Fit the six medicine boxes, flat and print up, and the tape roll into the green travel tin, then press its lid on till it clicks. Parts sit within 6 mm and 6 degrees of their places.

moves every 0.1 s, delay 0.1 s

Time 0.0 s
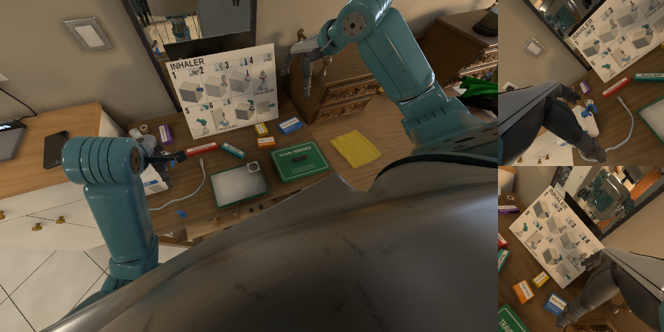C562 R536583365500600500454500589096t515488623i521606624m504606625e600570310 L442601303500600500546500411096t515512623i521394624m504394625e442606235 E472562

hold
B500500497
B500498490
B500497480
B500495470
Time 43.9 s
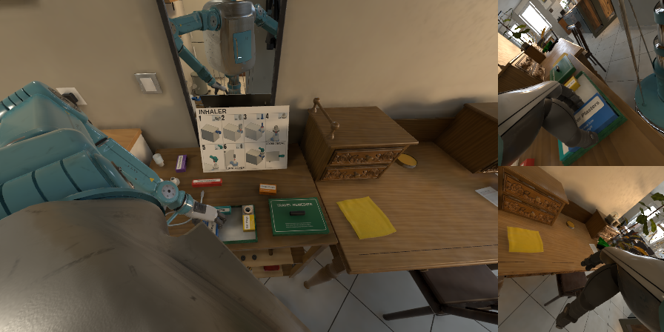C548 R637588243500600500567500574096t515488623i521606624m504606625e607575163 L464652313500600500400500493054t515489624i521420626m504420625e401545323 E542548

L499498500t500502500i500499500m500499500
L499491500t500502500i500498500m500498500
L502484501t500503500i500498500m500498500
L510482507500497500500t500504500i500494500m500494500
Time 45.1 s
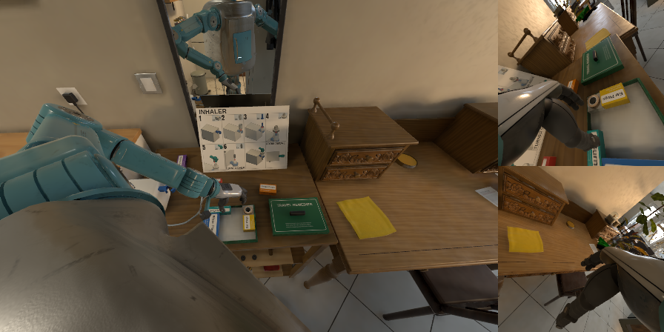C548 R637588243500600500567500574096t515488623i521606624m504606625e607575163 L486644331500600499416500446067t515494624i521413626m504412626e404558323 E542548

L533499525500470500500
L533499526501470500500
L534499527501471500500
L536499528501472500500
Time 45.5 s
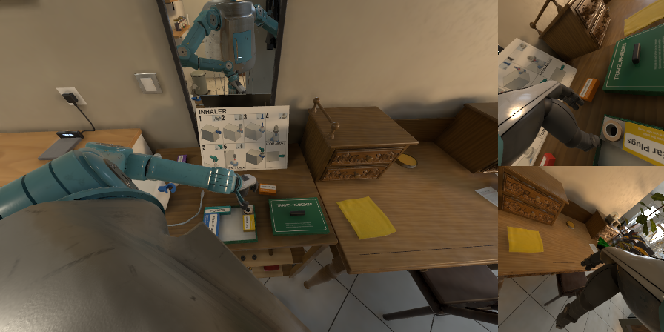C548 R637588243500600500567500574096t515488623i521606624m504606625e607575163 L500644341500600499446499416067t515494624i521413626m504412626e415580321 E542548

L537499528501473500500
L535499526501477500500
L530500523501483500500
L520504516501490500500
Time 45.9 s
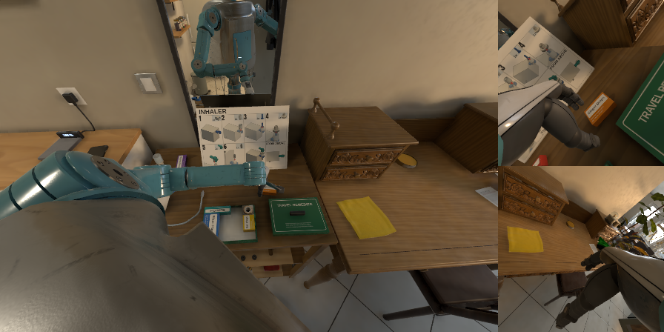C548 R637588243500600500567500574096t515488623i521606624m504606625e607575163 L515644352500600499481499402067t515494624i521413626m504412626e437595320 E542548

L511508508
L504507503501499500500
L501504501
L500502500
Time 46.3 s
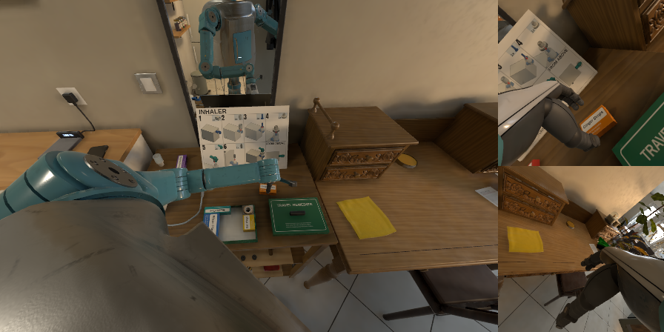C548 R637588243500600500567500574096t515488623i521606624m504606625e607575163 L521646357500600499490499400067t515494624i521413626m504412626e446598319 E542548

hold
L500501500
hold
hold
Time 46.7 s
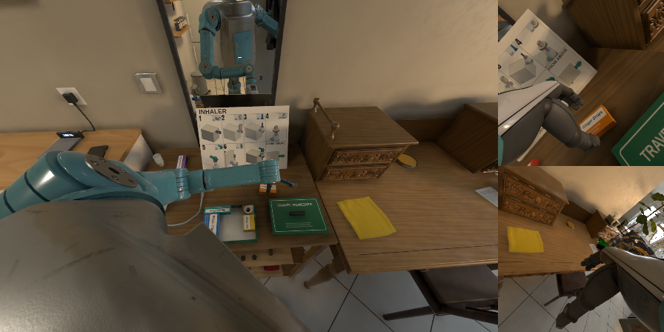C548 R637588243500600500567500574096t515488623i521606624m504606625e607575163 L521647357500600500490500400067t515494624i521413626m504412626e446598319 E542548

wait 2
L501507500t500494500i500504500m500505500
L501513499500501500500
L500516499m500505500
L500515500t500496500i500504500m500505500
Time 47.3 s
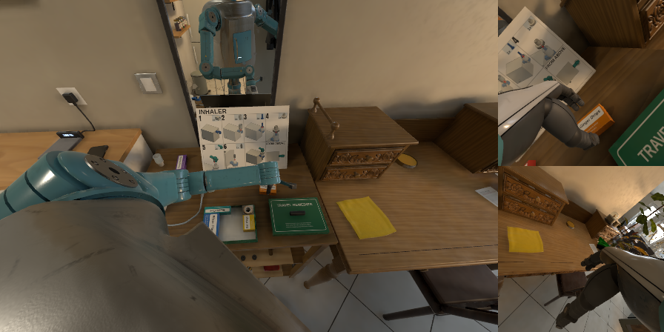C548 R637588243500600500567500574096t515488623i521606624m504606625e607575163 L521649357500600500490500401060t515490624i521415626m504416626e446599319 E542548

L500511500t500496500i500504500m500505500
L500507499t500496500i500504500m500506500
Lt500496500i500505500m500506500
L500501500t500496500i500505500m500506500
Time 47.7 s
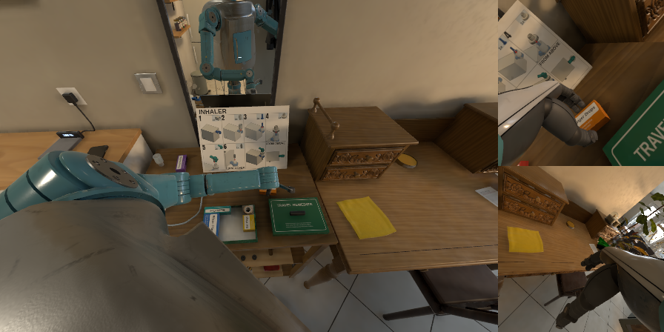C548 R637588243500600500567500574096t515488623i521606624m504606625e607575163 L521654357500600500489500401050t515486624i521420626m504422626e446600317 E542548

Lt500496500i500505500m500506500
Lt500496500i500506500m500506500
Lt500501500i500506500m500501499
Li500506500
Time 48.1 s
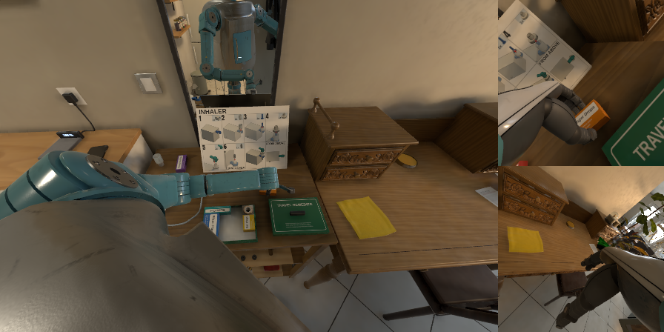C548 R637588243500600500567500574096t515488623i521606624m504606625e607575163 L521654357500600500489500401041t515483625i521426626m504427626e447600317 E542548

Lt500495499i500503499m500503499
L500499500t501487498i500505498m500506499
L500493500t501481497i499508498m500507499
L500484500t501482497i499509498
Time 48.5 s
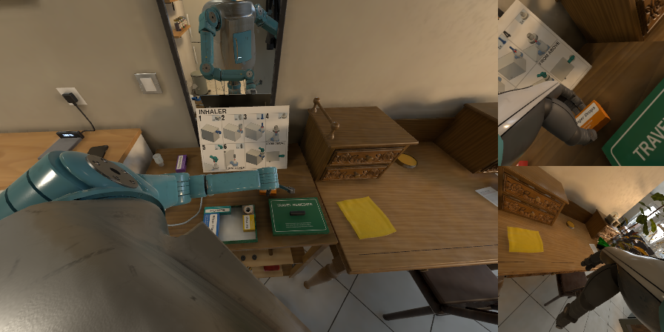C548 R637588243500600500567500574096t515488623i521606624m504606625e607575163 L521654356500600500489500401040t515484624i521428625m504429625e447600317 E542548

L498474498500503500500i499510498m500507498e492493510
L494468495500508500500i500510498e484488513
L483474486500516500500
L474484477500523500500
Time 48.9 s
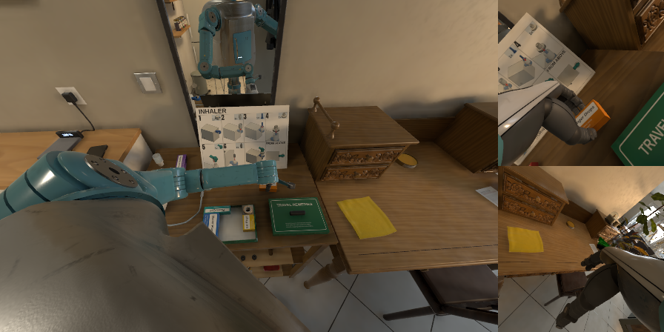C548 R637588243500600500567500574096t515488623i521606624m504606625e607575163 L520644355500600500484500401039t516482624i521428625m504429626e443596320 E542548

L469494473500527500500
L470498473500528500500
L471500474499529500500
L472500474499529500500
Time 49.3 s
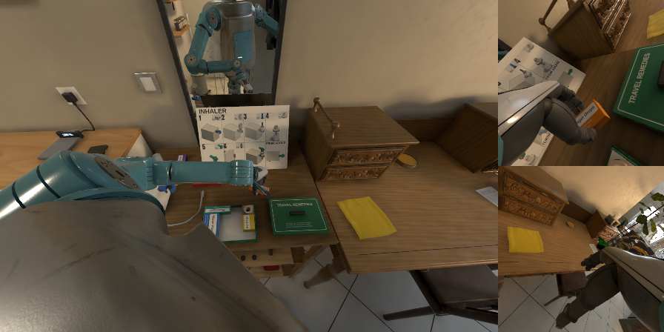C548 R637588243500600500567500574096t515488623i521606624m504606625e607575163 L509640345500600501450501413039t516482624i521429625m504429626e423586322 E542548

L472500475499529500500
L472501475500529500500
L472501475500530500500
L471501474499529500500
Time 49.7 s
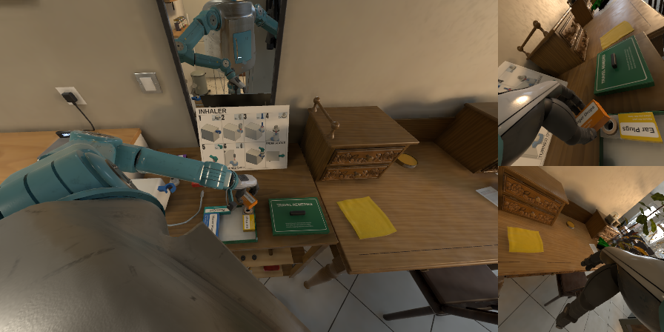C548 R637588243500600500567500574096t515488623i521606624m504606625e607575163 L497640335500600501419500441039t516482624i521429625m504429626e408567323 E542548

L469500473499528500500
L468501471499527500500
L470502473500523500500
L474505478500516500500
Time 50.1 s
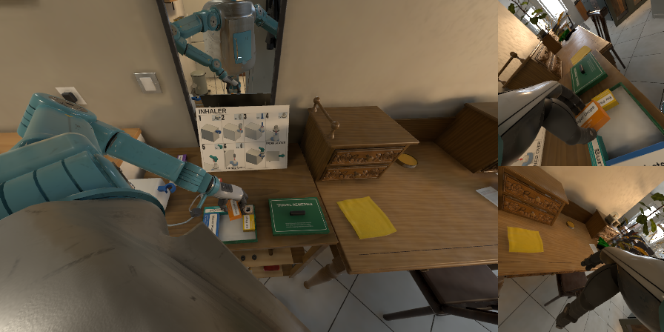C548 R637588243500600500567500574096t515488623i521606624m504606625e607575163 L484640323500600500402500479039t516482624i521429625m504429626e403548324 E542548

L484510487499508500500
L493514495499503500500
L498511499
L500506500
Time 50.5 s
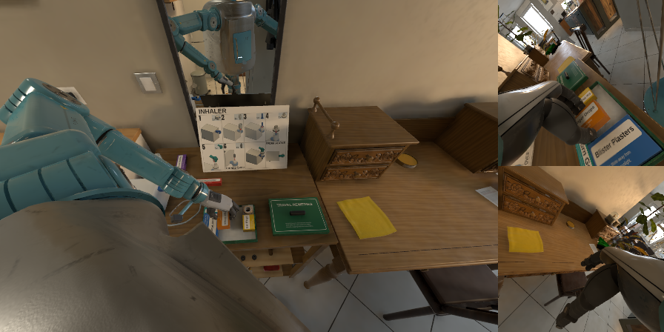C548 R637588243500600500567500574096t515488623i521606624m504606625e607575163 L477643317500600500400500494039t516482624i521429625m504429626e402545324 E542548

L500502500
hold
hold
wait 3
Lt499483497m501508497
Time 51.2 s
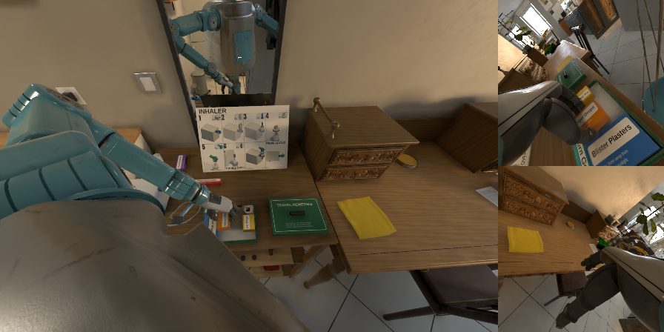C548 R637588243500600500567500574096t515488623i521606624m504606625e607575163 L477645317500600500400500494039t516482624i521429625m504429626e402546324 E542548

hold
hold
L502504500500502501500
L503507500500503501500
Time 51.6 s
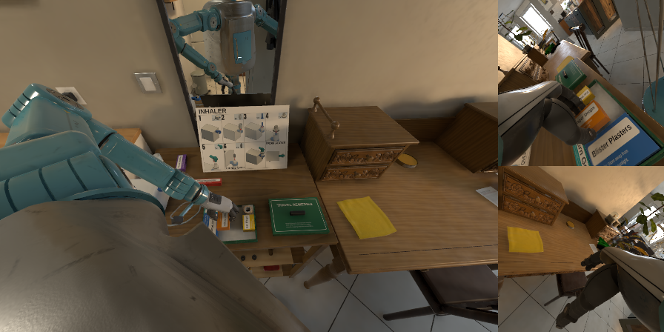C548 R637588243500600500567500574096t515488623i521606624m504606625e607575163 L477645317500600500400500494039t514483624i521429625m504429625e402546324 E542548

L502508500500503500500
L500507501
L498505501
L497504503t502483497
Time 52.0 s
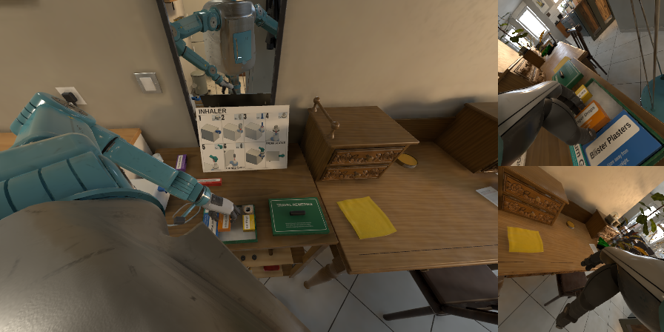C548 R637588243500600500567500574096t515488623i521606624m504606625e607575163 L478648317500600500400500498039t514483624i521429625m504429625e402550323 E542548

L497504503
L499504501
L499503500
L500503500
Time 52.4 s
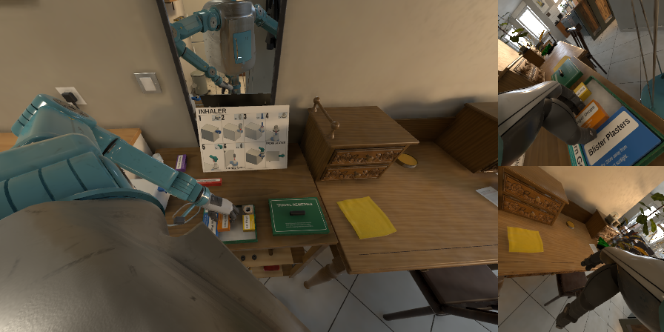C548 R637588243500600500567500574096t515488623i521606624m504606625e607575163 L477650318500600500400500497039t516483624i521429625m504429625e402551323 E542548

hold
hold
Lt500487498i500507499m500506498
Lt500496500i500502500m500502500
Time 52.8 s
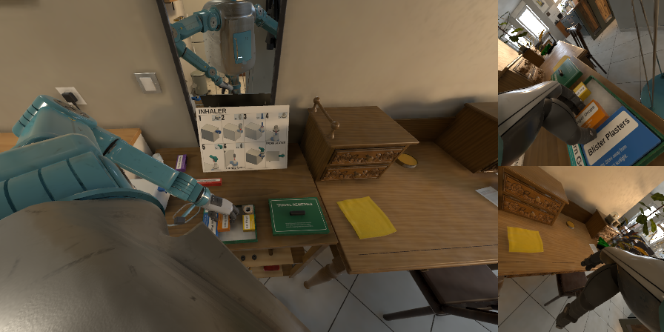C548 R637588243500600500567500574096t515488623i521606624m504606625e607575163 L477650318500600500400500497039t516483624i521429625m504429625e402551323 E542548

Lt500501500i500499500m500499500
Lt500502500i500499500m500499500
Lt500502500i500498500m500498500
Lt500503500i500498500m500498500
Lt500506500i500493500m500493500
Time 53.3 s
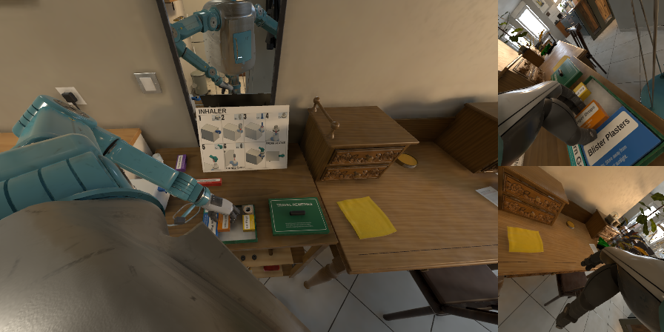C548 R637588243500600500567500574096t515488623i521606624m504606625e607575163 L477650318500600500400500497042t516484624i521426626m504427626e402551323 E542548

Lt500513500i500488500m500488500
Lt500520500i500485500m500484500
Lt500526498i500483500m500483500
Lt500525496i500483500m500482500
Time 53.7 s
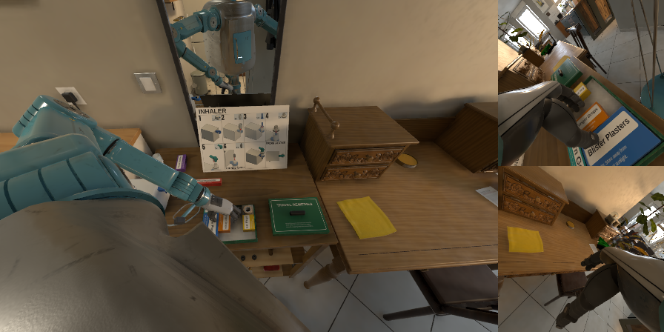C548 R637588243500600500567500574096t515488623i521606624m504606625e607575163 L477650318500600500400500497064t515494625i522415626m504415626e402551323 E542548

L500500500t500523492i500488499m500484499
Lt500506498i500491498
Lt500495502
Lt500491504
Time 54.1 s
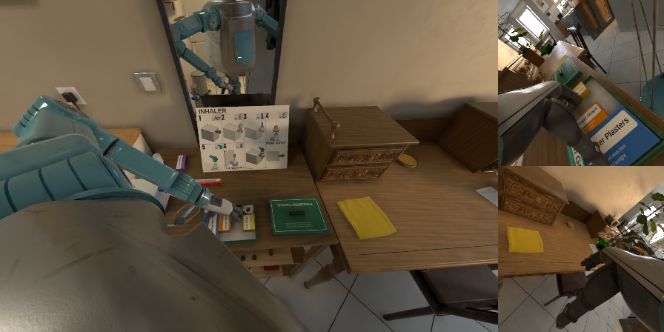C548 R637588243500600500567500574096t515488623i521606624m504606625e607575163 L477650318500600500400500497096t516522619i522397625m504395625e402551323 E542548

L500499500
L500496500t500497501
L500490500
L499483501
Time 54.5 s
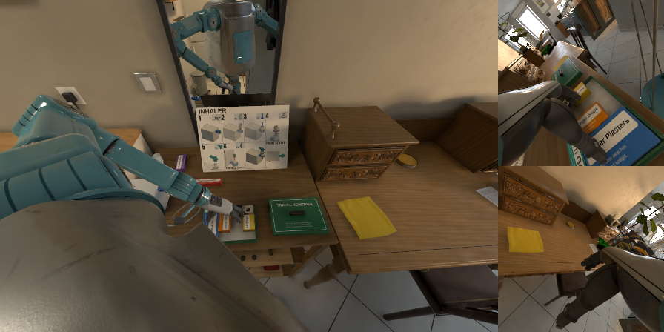C548 R637588243500600500567500574096t515488623i521606624m504606625e607575163 L477650318500600500400500497096t515513623i522394624m504394625e402551323 E542548

L496475508500498500500
L491471517500496500500
L482476532500489500500
L475485543500481500500
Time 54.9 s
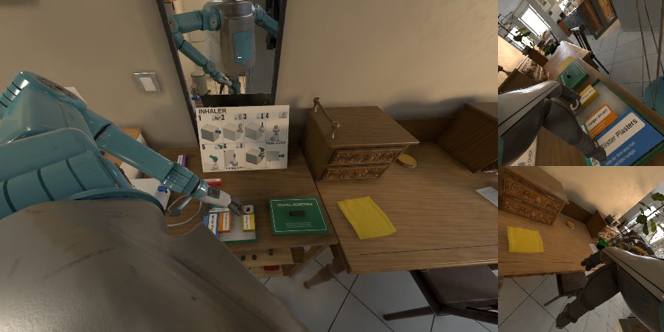C548 R637588243500600500567500574096t515488623i521606624m504606625e607575163 L475640321500600500400500495096t515512623i522394624m504394625e403539325 E542548

L473490547500474500500
L473493545500471500500
L473495543500470500500
L473497540500470500500
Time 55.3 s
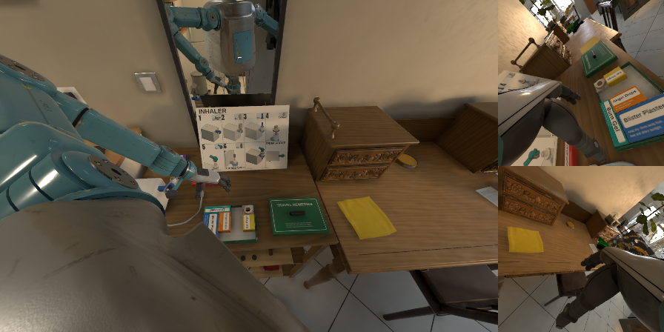C548 R637588243500600500567500574096t515488623i521606624m504606625e607575163 L464635340500600500408500461096t515512623i522394624m504394625e399531319 E542548

L471500538500469501500
L470502537500468501500
L470504535501468500500
L470506534501469500500
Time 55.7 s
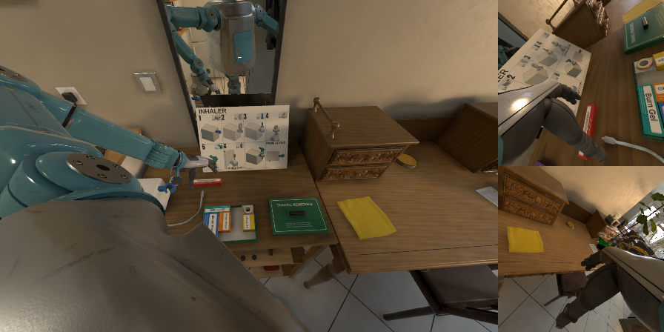C548 R637588243500600500567500574096t515488623i521606624m504606625e607575163 L452634356500600499434499425096t515512623i522394624m504394625e396531316 E542548

L468507534501469501500
L466508534500469501500
L465509535500470500500
L464509536500472500500
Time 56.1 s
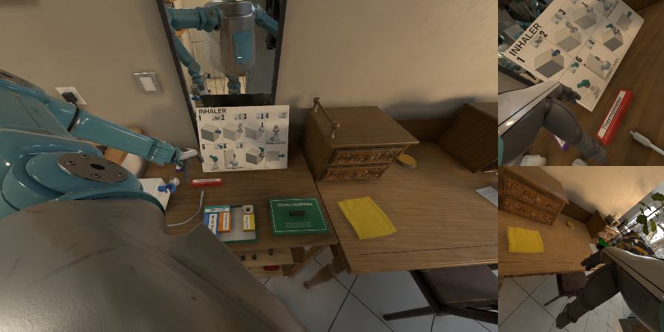C548 R637588243500600500567500574096t515488623i521606624m504606625e607575163 L438637370500600500474500403096t515512623i522394624m504394625e396534317 E542548

L462510538501474501500
L461510539501478501500
L464509536500487501500
L469508531500495500500
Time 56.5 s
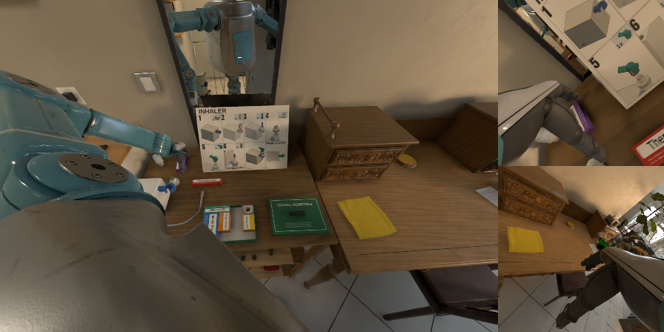C548 R637588243500600500567500574096t515488623i521606624m504606625e607575163 L423641386500600500512500401096t515512623i522394624m504394625e399540321 E542548

L480510520
L490512510
L496509504
L499505502
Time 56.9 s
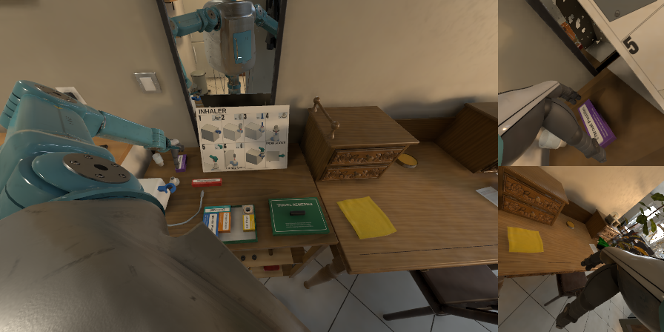C548 R637588243500600500567500574096t515488623i521606624m504606625e607575163 L413646395500600499516499401096t515512623i522394624m504394625e402545324 E542548

hold
hold
hold
hold
hold
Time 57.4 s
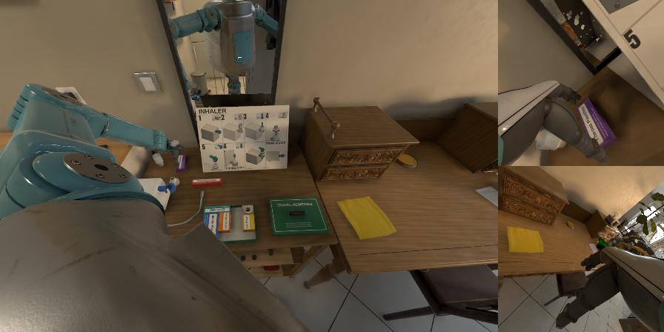C548 R637588243500600500567500574096t515488623i521606624m504606625e607575163 L413647396500600500516500401096t515512623i522394624m504394625e403546324 E542548

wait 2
Lt500499500i501492496m500492498
Li501492497m500491498
Li501492497m500491498
Li501492496m500494498
Lm500495499
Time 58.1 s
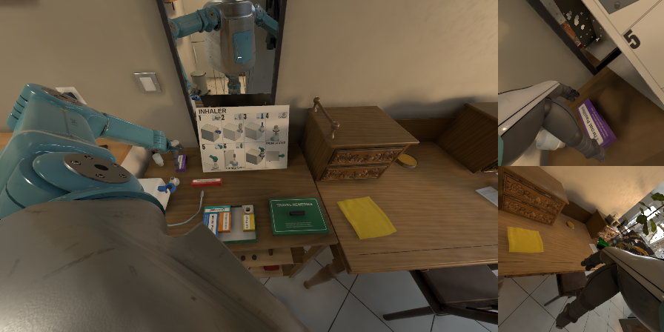C548 R637588243500600500567500574096t515488623i521606624m504606625e607575163 L413647396500600500516500401096t516511623i523385620m504384623e403546324 E542548

Lt500499500m500496499
Lt500498501m500497500
Lt500497501m500497500
hold
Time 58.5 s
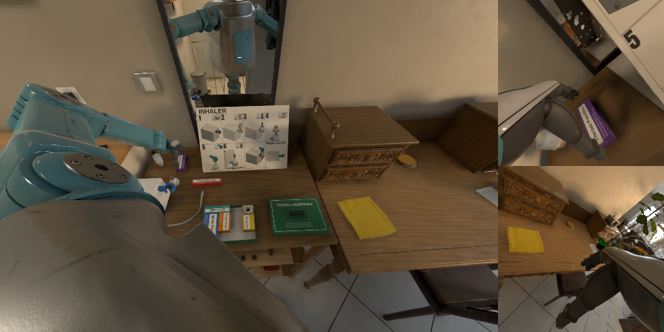C548 R637588243500600500567500574096t515488623i521606624m504606625e607575163 L413647396500600500516500401096t516510623i523384620m504379622e403546324 E542548

Lt500501500m500497499
Lt500501500m500497499
hold
Lt500501500
L500505499
L500512499
L500517499
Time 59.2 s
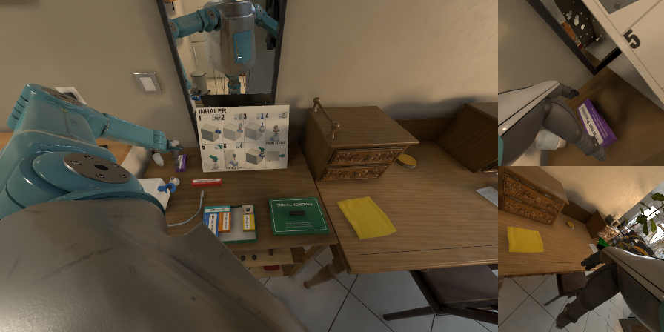C548 R637588243500600500567500574096t515488623i521606624m504606625e607575163 L413647396500600500516500401096t515510624i523384620m504375621e403547324 E542548

L499516500
L500511500
L500506500
hold
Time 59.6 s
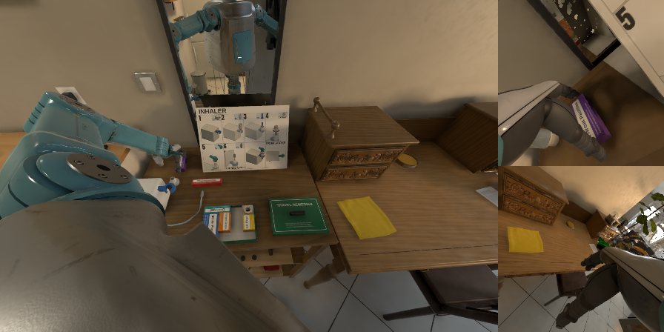C548 R637588243500600500567500574096t515488623i521606624m504606625e607575163 L413653395500600500516500401096t516511623i523384620m504375621e405551326 E542548

hold
hold
Lt501500500i498508504m500509504
hold
Li499508503m500509503
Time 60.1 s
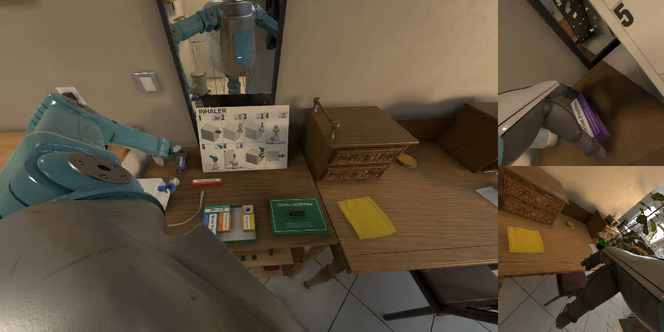C548 R637588243500600500567500574096t515488623i521606624m504606625e607575163 L413654395500600500516500401096t516511623i523385620m504377622e405551326 E542548

Lt500502499i500508503m500508502
Li500508503m500507502
Lt500499500m500506501
Lm500504500
